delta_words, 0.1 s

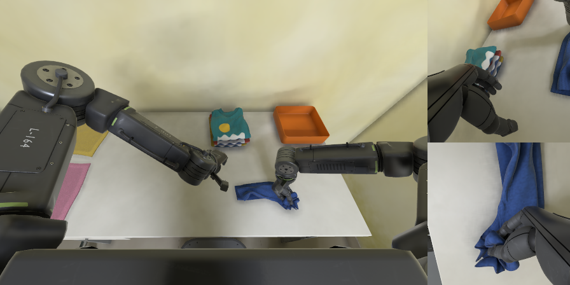R 279 614 167, 56 57 -60, -39 82 42, 1, tips 13 32 105, 17 45 106, 4 45 105, -11 39 102, -23 41 92. L 16 519 252, 0 100 0, -50 0 -87, 53, tips 13 -6 105, 18 -72 105, 3 -72 105, -11 -72 103, -23 -74 92. Base. Head 0 54. Camera 1423, 0 81 58, 100 0 0

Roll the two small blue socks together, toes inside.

R left 7 away 7 ccw 1 close 1t501516494i500492497m500496498r500501500l500500500 L right 0t500500500m500500500r501500500l500500500 B500500500
